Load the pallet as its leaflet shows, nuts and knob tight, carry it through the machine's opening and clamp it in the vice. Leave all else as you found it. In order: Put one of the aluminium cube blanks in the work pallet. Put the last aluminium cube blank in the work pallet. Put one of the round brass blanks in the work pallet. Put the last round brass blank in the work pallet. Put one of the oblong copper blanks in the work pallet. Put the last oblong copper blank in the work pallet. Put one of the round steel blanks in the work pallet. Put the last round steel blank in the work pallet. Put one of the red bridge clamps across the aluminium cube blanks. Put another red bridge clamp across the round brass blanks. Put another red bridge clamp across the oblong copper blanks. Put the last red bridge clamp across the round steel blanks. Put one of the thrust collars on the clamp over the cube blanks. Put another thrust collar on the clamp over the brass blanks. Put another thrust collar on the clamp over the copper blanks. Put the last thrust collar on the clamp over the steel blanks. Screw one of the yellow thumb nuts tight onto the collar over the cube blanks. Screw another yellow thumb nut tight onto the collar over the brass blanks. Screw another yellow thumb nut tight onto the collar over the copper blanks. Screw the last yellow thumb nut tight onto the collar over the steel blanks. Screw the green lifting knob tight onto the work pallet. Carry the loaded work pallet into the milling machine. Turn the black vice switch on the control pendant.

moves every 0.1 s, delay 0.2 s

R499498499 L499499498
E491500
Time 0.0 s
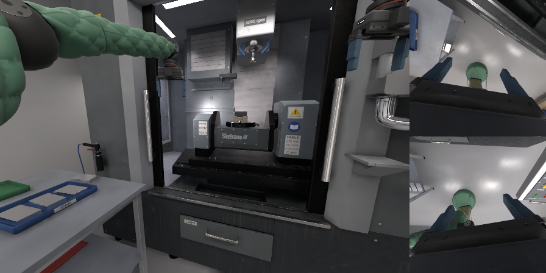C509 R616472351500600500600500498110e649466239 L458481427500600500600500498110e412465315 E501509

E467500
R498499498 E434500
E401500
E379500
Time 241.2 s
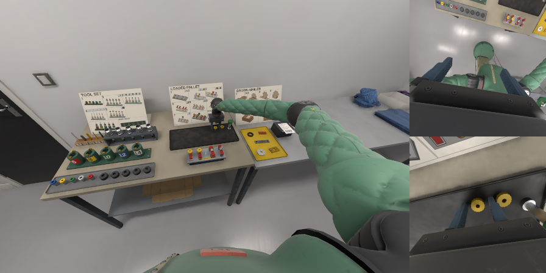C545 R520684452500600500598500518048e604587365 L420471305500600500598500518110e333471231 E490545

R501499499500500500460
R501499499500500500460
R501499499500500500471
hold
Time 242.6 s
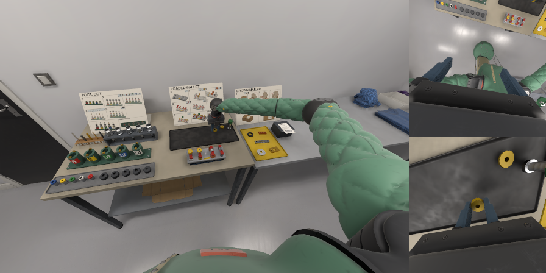C545 R517672429500600501598500518028e619580360 L420471305500600500598500518110e333471231 E490545

R493483447
R492483447
R492484446
R493483446
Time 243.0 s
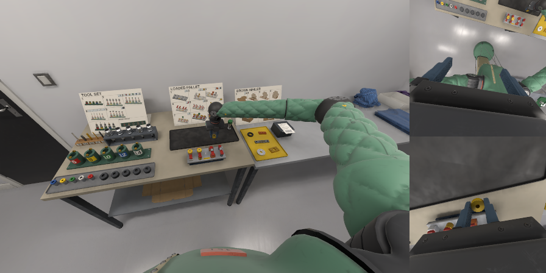C545 R514666409500600501598500518028e625577357 L420471305500600500598500518110e333471231 E490545

R494485449
R496496470
R499507488
R500508498
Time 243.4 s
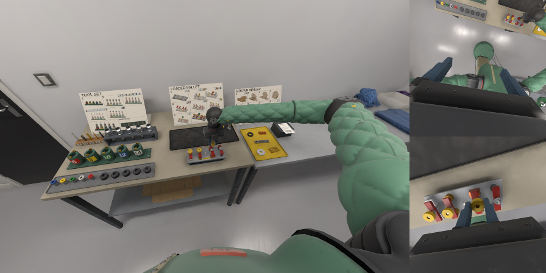C545 R511659387500600500598500518028e630576355 L420471305500600500598500518110e333472232 E490545

hold
hold
hold
hold
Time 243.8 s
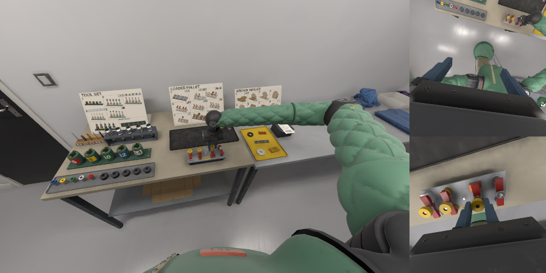C545 R511662384500600500598500518028e630578355 L419471305500600500598500518110e333471232 E490545

R501498499
R501499500
R501501500
R501502499500505500500
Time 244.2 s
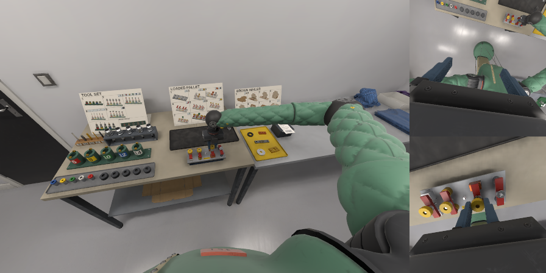C545 R511662384500600500598500518028e630578355 L420471305500600500598500518110e333472232 E490545

R501502499500512500500e496502502
R501501499500517500500
R500500499500519500500
R500500499500520500500
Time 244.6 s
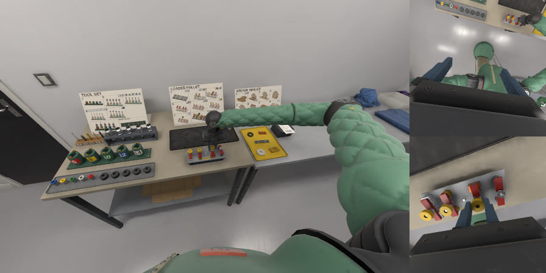C545 R511663384500600500600500507028e630578355 L419471305500600500598500518110e333471232 E490545

R501501499500519500500
R501502499501519500500
R501503499501519500500
R501502499500514500500
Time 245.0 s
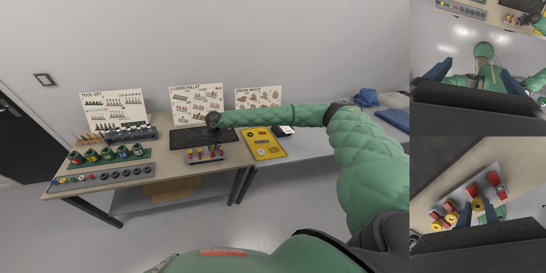C545 R511664384500600499598500481028e630580354 L419471305500600500598500518110e333471232 E490545

R501500499500507500500
hold
hold
R501500499500521500500
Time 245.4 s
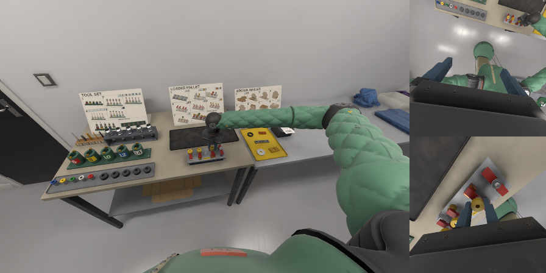C545 R511665384500600500592500461028e630582354 L419471305500600500598500518110e333472232 E490545

R501500499500542500500e498509499
R501500499500550500500
R501500499500551500500
R501500499500552500500
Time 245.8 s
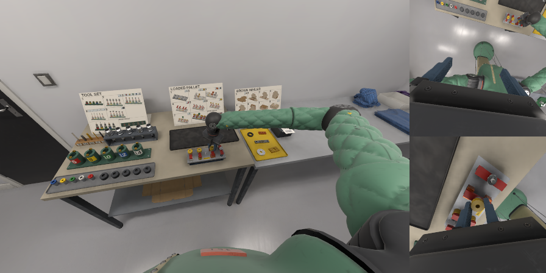C545 R511665384500600500570500428028e631585353 L419471305500600500598500518110e333472232 E490545

R501500499500552500500e497512498
R501500499500552500500
R501500499500551500500
R501500499500551500500
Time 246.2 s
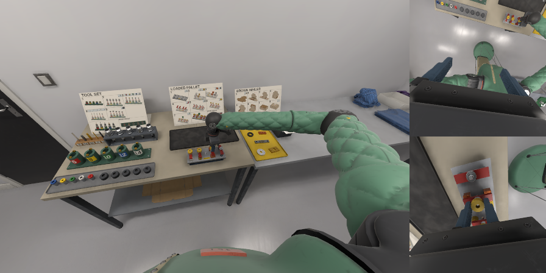C545 R511665384500600500509500400028e631588352 L419471305500600500598500518110e333472232 E490545

R501500499500552500500
R501500499500552500500e496512498
R501500499500552500500
R501500499500551500500
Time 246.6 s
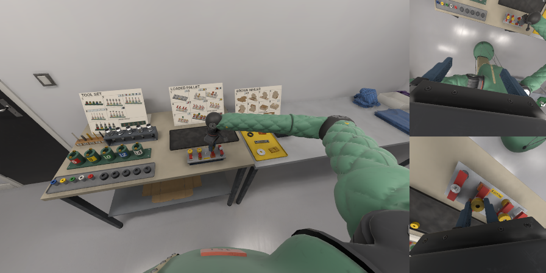C545 R511665384500600500430500429028e631595349 L419471305500600500598500518110e333472232 E490545

R501500499500551500500
R501500499500551500500
R500500499500551500500e495513497
R500500499500552500500
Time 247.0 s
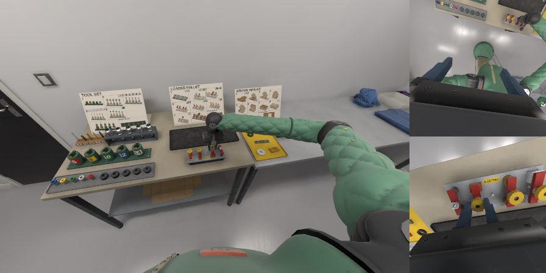C545 R511665384500600500400500497028e631601347 L419471305500600500598500518110e333471232 E490545

R500500499500551500500
R500500499500550500500
R500500499500552500500e495516496
R500500499500551500500
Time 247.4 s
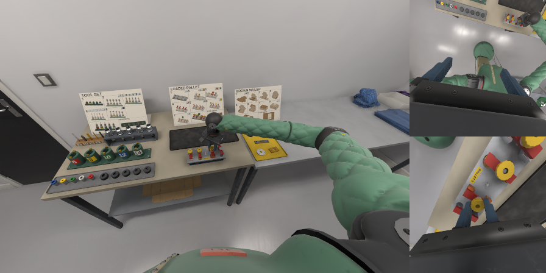C545 R511665385500600500427500568028e630607344 L419472305500600500598500518110e333472232 E490545

R500500499500547500500
R500500499500530500500
R500500499500511500500
hold
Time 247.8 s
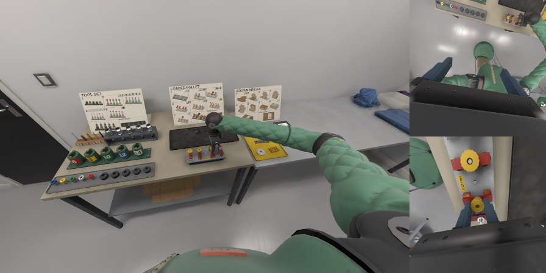C545 R511665385500600500483500599028e630611342 L419471305500600500598500518110e333471232 E490545

hold
R501499499500500500500
hold
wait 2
R500499499500478500512
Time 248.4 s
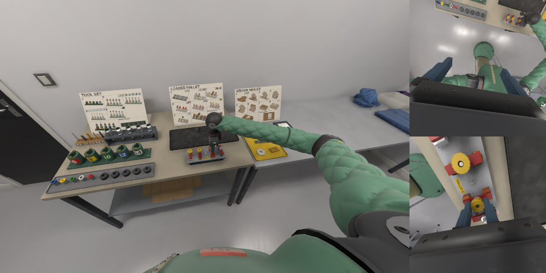C545 R511665385500600500493500600028e630612342 L419471305500600500598500518110e333471232 E490545

R500500499500456500500
R500500499500447500500
R501499499500447500500
R501498499500446500500e499483509
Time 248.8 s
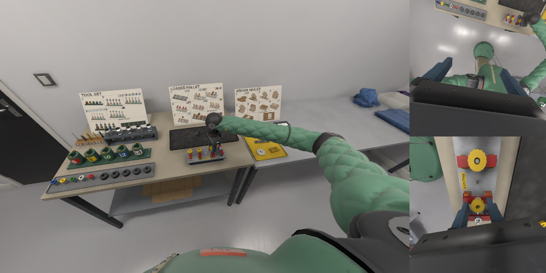C545 R510665384500600500444500583040e630609344 L419471305500600500598500518110e333471232 E490545

R501498499500445500500
R501498499500446500500
R501499499500446500500
R500498500500447501500
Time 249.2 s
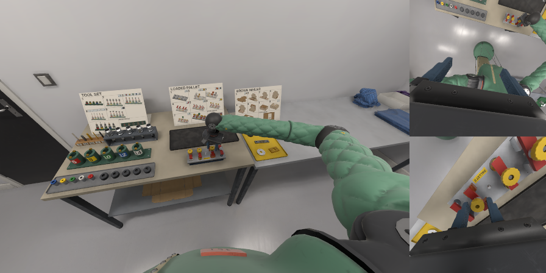C545 R511665384500600500401500516040e631602347 L419471305500600500598500518110e333472232 E490545

R500499499499446500500e498486508
R501499499500445500500
R501498499500445500500
R501498499500445500500
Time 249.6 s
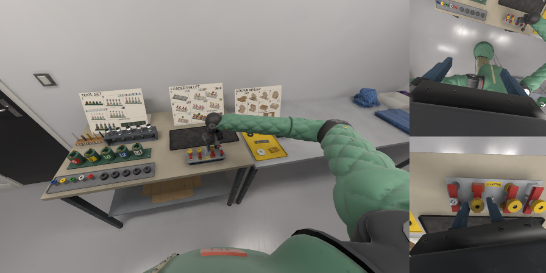C545 R511665384500600500420500440040e631595349 L419471305500600500598500518110e333471232 E490545

R501498499500445501500
R501499499500446501500e497488506
R501499499500446500500
R501499499500446500500
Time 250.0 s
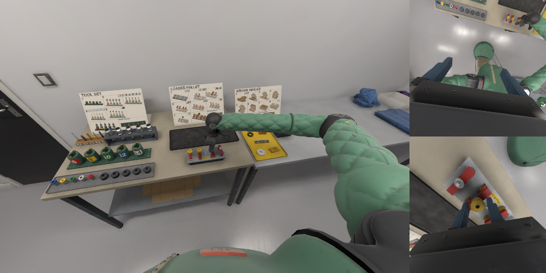C545 R511665384500600500489500401040e631590351 L419471305500600500598500518110e333471232 E490545

R500499499500445500500
R500498499500446500500e495488507
R501498499500446500500
R501498500500445500500
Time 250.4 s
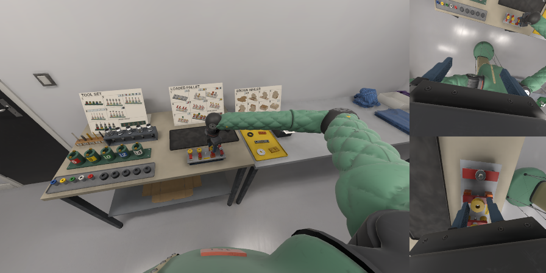C545 R510665384500600500557500418040e631587352 L419471305500600500598500518110e333471232 E490545

R501499499500446500500
R501499499500446500500
R501499499500445500500e494489506
R500498499500446500500
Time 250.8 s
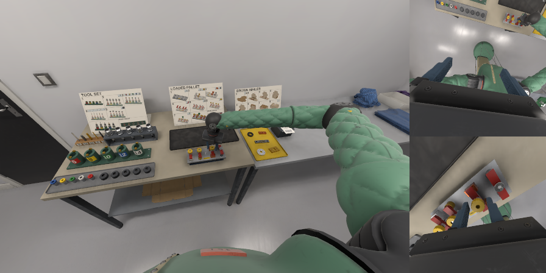C545 R511665384500600500600500496040e630580354 L419471305500600500598500518110e333471232 E490545

R501498499500445500500
R501499499500446500500
R500499499500451500460
R500499499500487500500e495496504
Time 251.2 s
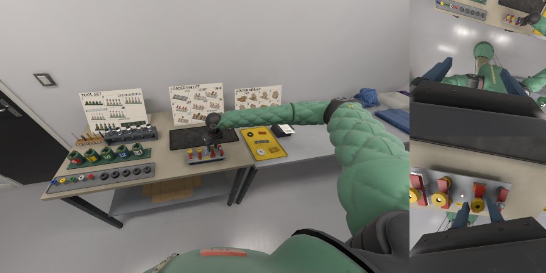C545 R511665384500600500572500570040e629576356 L419471305500600500598500518110e333471232 E490545

R501498499500529500500
R501498499500551500500
R501498499500556500500
R501498498500555500500
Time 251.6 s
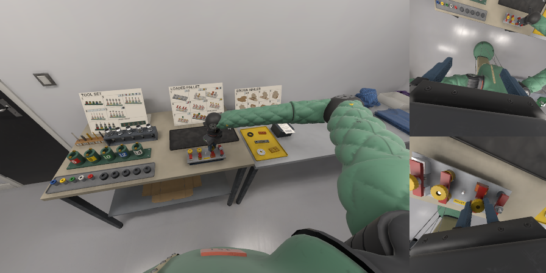C545 R511665384500600500579500561028e629575356 L419471305500600500598500518110e333471232 E490545

R501498498500556500500
R501498498500555500500e497511499
R500498498500556500500
R500498498500556500500
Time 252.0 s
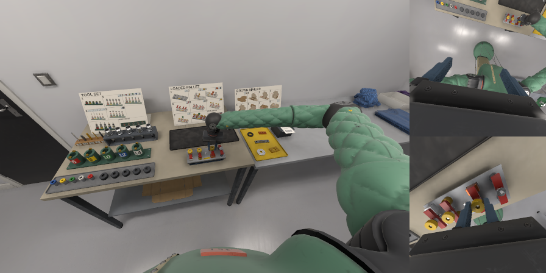C545 R511665384500600500596500474028e630581354 L420471305500600500598500518110e333471231 E490545

R500498498500556500500
R500498499500555500500e497510499
R500498499500554500500
R500498499500555500500
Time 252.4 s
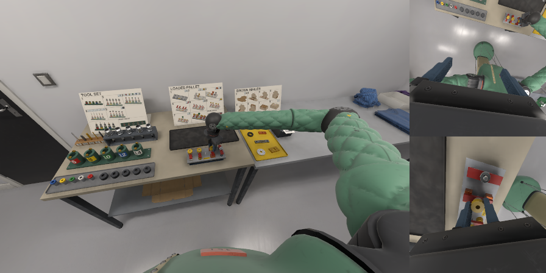C545 R511665384500600500544500410028e630586352 L420471305500600500598500518110e333471231 E490545

R500498499500555500500
R500498499500555500500
R500498499500555500500e497514497
R500498499500556500500
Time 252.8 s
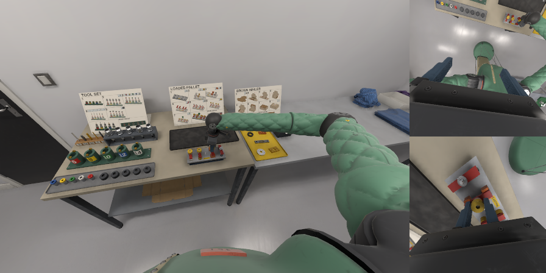C545 R511665384500600500474500403028e631590351 L419471305500600500598500518110e333471232 E490545

R500498499500556500500
R500498500500555500500e497513497
R500498500500556500500
R500498500500555500500
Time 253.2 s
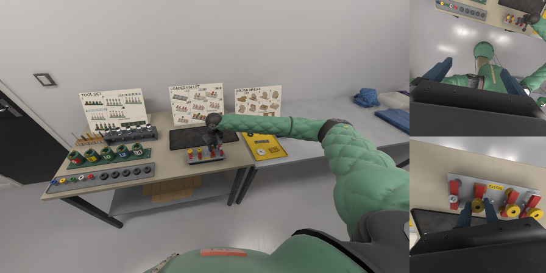C545 R511665384500600500407500464028e631598348 L419471305500600500598500518110e333471232 E490545

R500498499500555500500
R500498499500556500500e496515496
R501498499500555500500
R501498499500555500500
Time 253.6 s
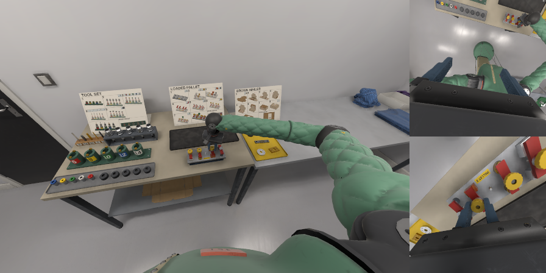C545 R511665384500600500410500544028e631604345 L419471305500600500598500518110e333471232 E490545

R501498499500554500500
R501498499500556500500e494516495
R501498499500553500500
R501498499500535500500
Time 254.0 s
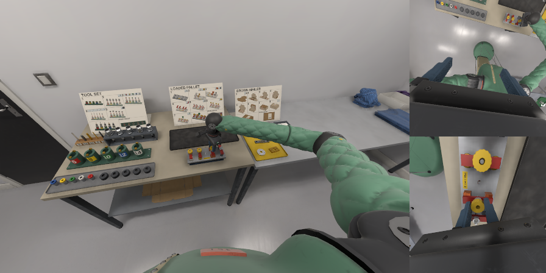C545 R511665384500600500472500596028e630611342 L420471305500600500598500518110e333471232 E490545

hold
R501498498500502500500
hold
hold
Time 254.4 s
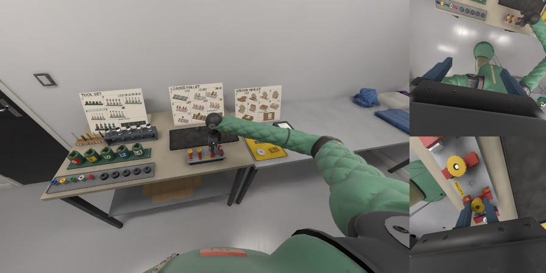C545 R511665384500600500503500600028e629614341 L419471305500600500598500518110e333472232 E490545

R501498499500477500512
R501498499500454500500
R501498499500445500500e499482511
R501499499500444500500
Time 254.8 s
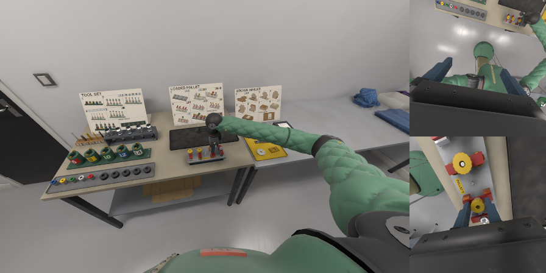C545 R511665384500600500480500598040e630613342 L419471305500600500598500518110e333472232 E490545

R501499499500444500500
R501499499500445500500
R501499499500445500500e498485508
R501498499500445500500
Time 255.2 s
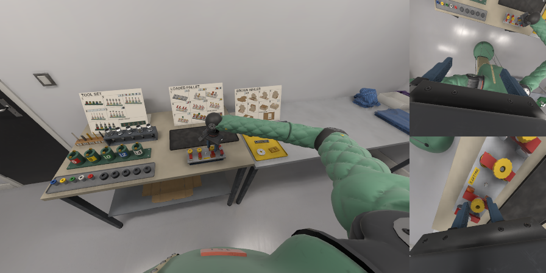C545 R511665384500600500409500542040e631604346 L419471305500600500598500518110e333471232 E490545

R500498499500446501500
R500499499500444501500
R501498499500445500500e497486508
R501498499500444500500
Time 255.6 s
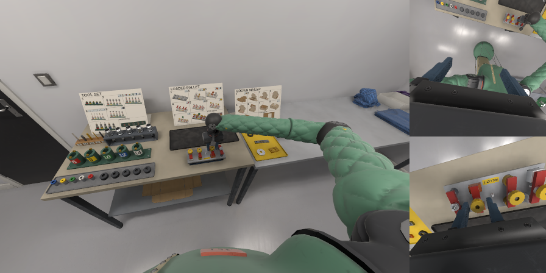C545 R510666384500600500408500462040e631598348 L419471305500600500598500518110e333472232 E490545

R501498500500445500500
R501499499500445500500
R501499499500446500500e496488507
R501498499500445501500
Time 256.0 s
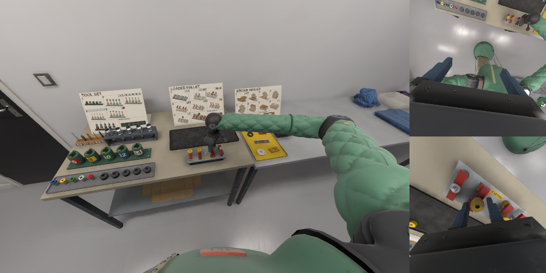C545 R511665384501600500467500406040e631592350 L419471305500600500598500518110e333472232 E490545

R501498499500445501500
R501499499500445500500
R500499499500446500500e494488507
R500498499500445500500
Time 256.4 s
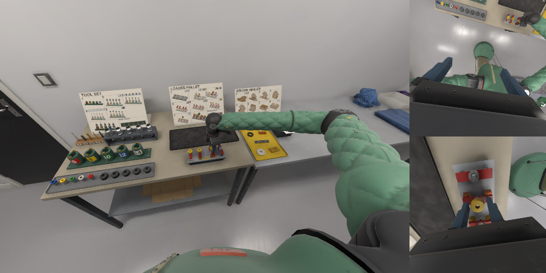C545 R511665384500600500538500407040e631588352 L419471305500600500598500518110e333471232 E490545

R501498499500444500500
R501499499500445500500
R501499499500446500500
R500498499500446500500e493489507
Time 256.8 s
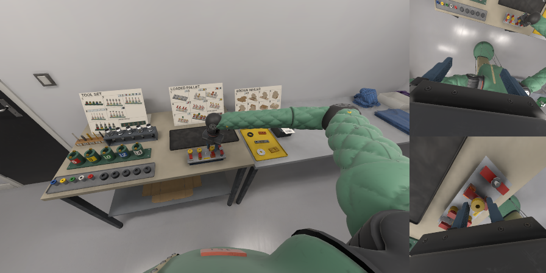C545 R511666384500600500597500475040e630581354 L419471305500600500598500518110e333472232 E490545

R501498499500446500500
R501498499500445500500
R501499499500445500500
R500499499500453500460
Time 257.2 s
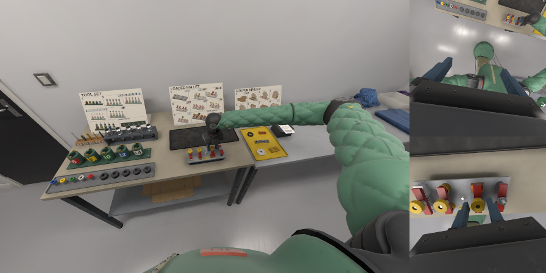C545 R511665384500600500584500555040e629576356 L419471305500600500598500518110e333471232 E490545

R501499499500490500500e495498503
R501498499500533500500
R501499499500552500500
R500499499500555500500
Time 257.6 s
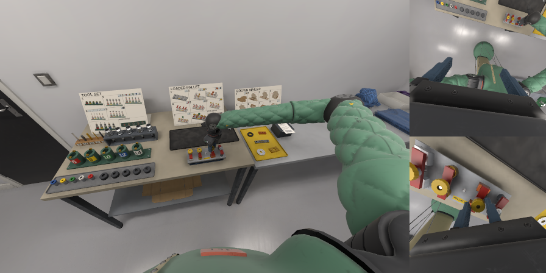C545 R511666384500600500575500567028e629576356 L419471305500600500598500518110e333472232 E490545

R500499499500555500500e498511499
R500499499500555500500
R500499499500555500500
R500499499500556500500
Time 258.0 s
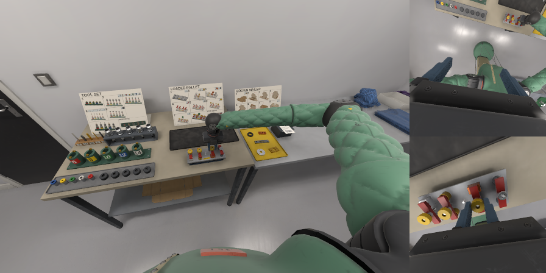C545 R511666384500600500600500501028e629579355 L420471305500600500598500518110e333472232 E490545

R500499499500556500500
R500499499500555500500e498510499
R500499499500555500500
R500499499500556500500
